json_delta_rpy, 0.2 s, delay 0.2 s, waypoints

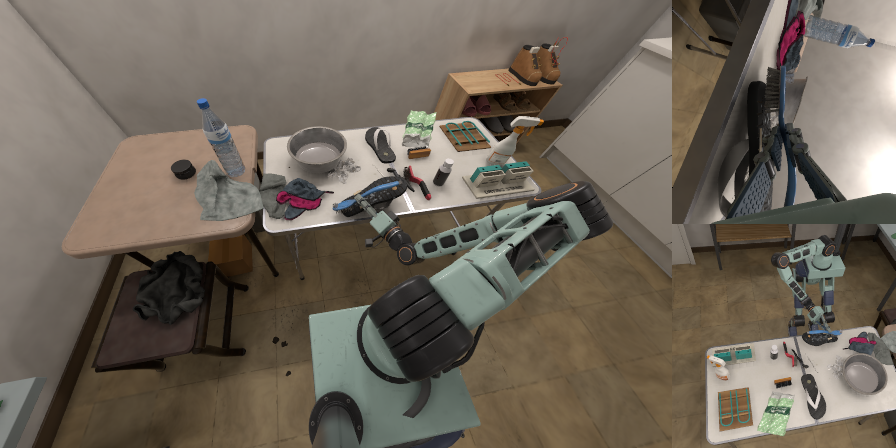R 514 -54 72, 93 35 -13, -8 53 85, 9. Base. Camera -10 124 728, 55 -9 -83, -16 -99 0

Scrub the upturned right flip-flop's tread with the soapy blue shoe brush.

{"arm": {"position": {"x": 2.8, "y": -11.8, "z": 5.4}, "rotation": {"roll": -0.2, "pitch": 0.2, "yaw": 0.0}, "grip": 0.00}}
